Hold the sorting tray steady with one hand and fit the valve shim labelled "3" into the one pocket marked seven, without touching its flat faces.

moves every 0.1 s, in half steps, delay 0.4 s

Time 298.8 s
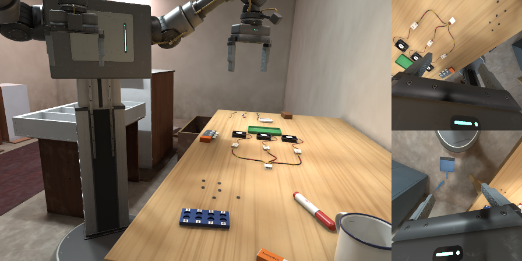C515 R421510433500600500590500543110e366424407 L540511458500600500410500457110e546427518

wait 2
L505498503
L513494507497496500500
L522490511496494499500
L530486517494492498500
L536482521491490499500e506496543
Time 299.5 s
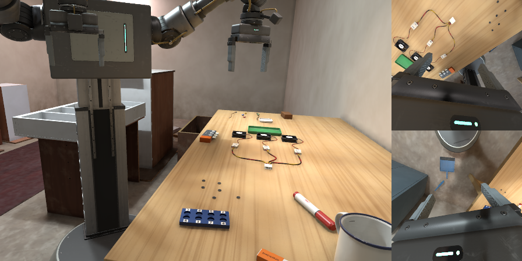C515 R421510433500600500590500543110e366424407 L540511458500600500410500457110e546427518

L543480526490488497500e508496555
L550478530488488499500e510500561
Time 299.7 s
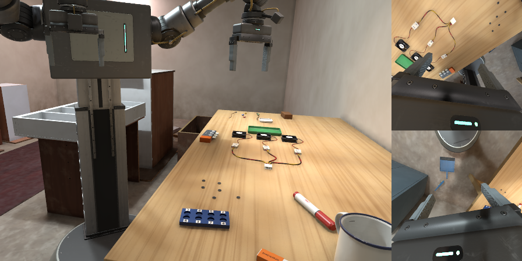C515 R421510433500600500590500543110e366424407 L542510459500600499411499455110e547427520

L555480537487486501500e513508568
L559482542486484500500e513514578
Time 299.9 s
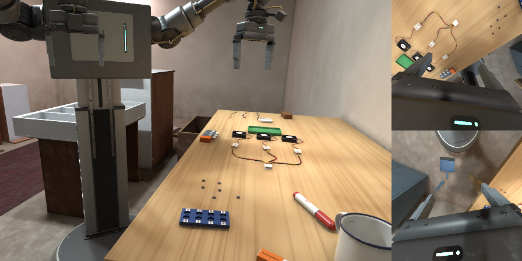C515 R421510433500600500590500543110e366424407 L545508461501600496412499452110e548427525

L559486547483482500500e512520583
L559490552482482502500e513528588
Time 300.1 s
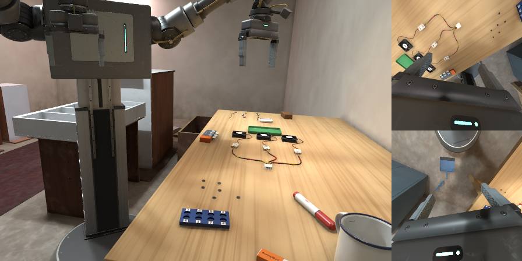C515 R421509433500600500590500543110e366424407 L550506464501600492414497448110e549427531

L556496552482482504500e513538588
L553504553481482506500e513550588
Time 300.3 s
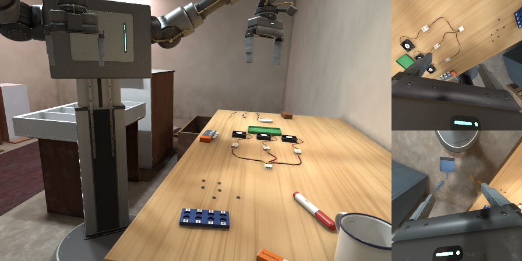C515 R421510433500600500590500543110e366424407 L556504468502599487417494444110e550428538

L547512551480484508500e512560587
L539524545479486509500e511570581
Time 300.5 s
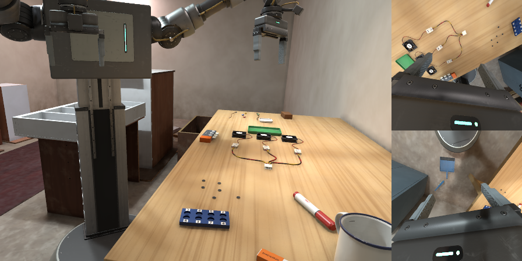C515 R421510433500600500590500543110e366424407 L562503473502598481421490440110e551431547

L530534537477488511500e510582576
L523544523476490513500e512596563
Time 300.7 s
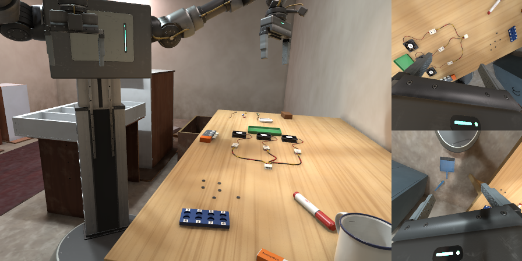C515 R421510433500600500590500543110e366424407 L567503478501597474425484436110e553436556

L513550509475492514500e511606550
L501556491476496517500e511610533
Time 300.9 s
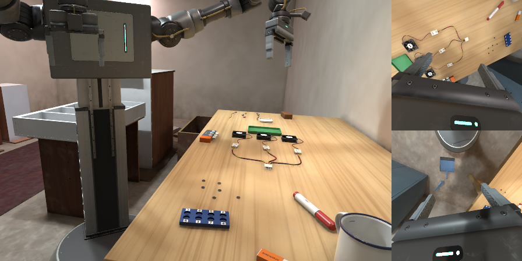C515 R421510433500600500590500543110e366424407 L572505483499594467429476434110e554443565

L490562473476500517500e511616513
L479562453477502518500e512618494
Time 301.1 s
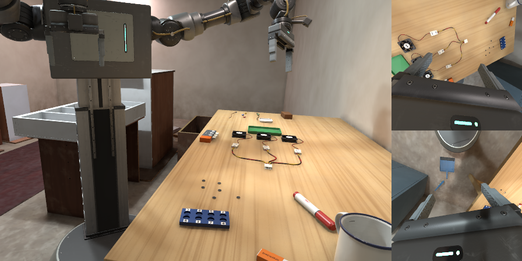C515 R421510433500600500590500543110e366424407 L574509486496591459433467434110e555452571

L469562433477504518500e514620470
L460558415480506518500
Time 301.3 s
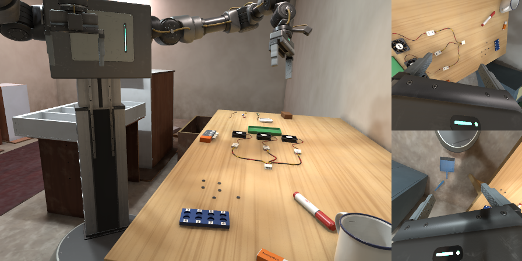C515 R421510433500600500590500543110e366424407 L575515485492587451436458436110e556463575

L452558402483506517500
L446550390487508518500e507592414
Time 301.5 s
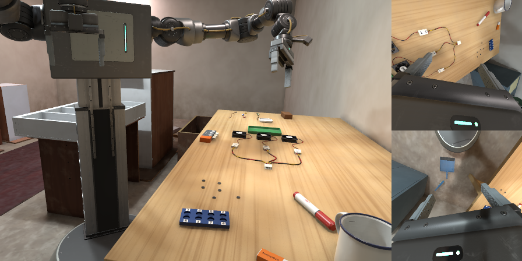C515 R421510433500600500590500543110e366424407 L573521481486582444439449440110e557475575

L439544383491510516500e506574399
L430534374493512513500e504558385
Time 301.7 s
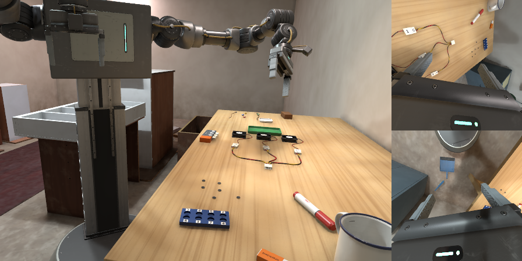C515 R421509433500600500590500543110e366424407 L569527473480577439441441445110e558487570

L421526370497514508500e499544374
L414512370500516503500e495524366
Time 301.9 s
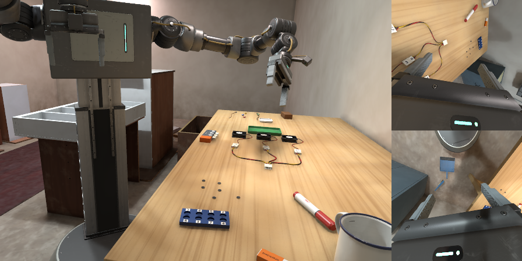C515 R421510433500600500590500543110e366424407 L564533463474572436444435450110e559497562

L408500368501518498500e491504361
L404488373501520491500e485486359
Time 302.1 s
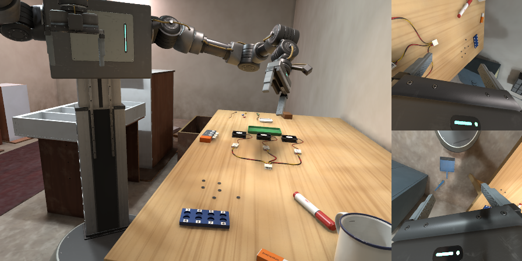C515 R421509433500600500590500543110e366424407 L557537450467569436445431454110e560503550

L404478383502520487500e479472364
L404468390503522482500e474452368
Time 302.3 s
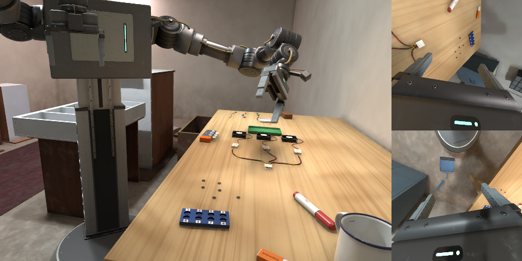C515 R421510433500600500590500543110e366424407 L549538437463569438443430457110e559506537

L410460399502520477500e468442374
L419456407503518472500e462430382
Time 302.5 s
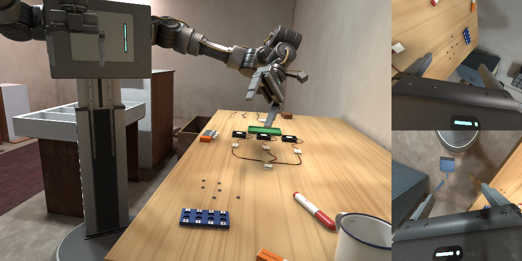C515 R421510433500600500590500543110e366424407 L539538424460570441439431460110e558505522

L427458420504516471500e458420394
L440462433504514466500e454416406
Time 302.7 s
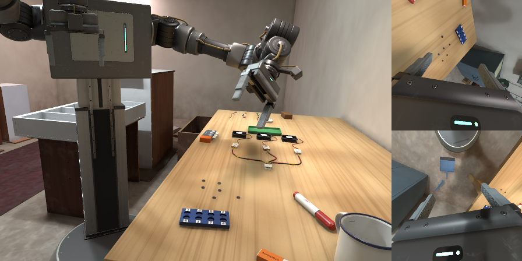C515 R421510433500600500590500543110e366424407 L529535413459573445432435465110e555501509

L457468447506510465500e453418417
Re500502500 L476480461508504464500e453420435
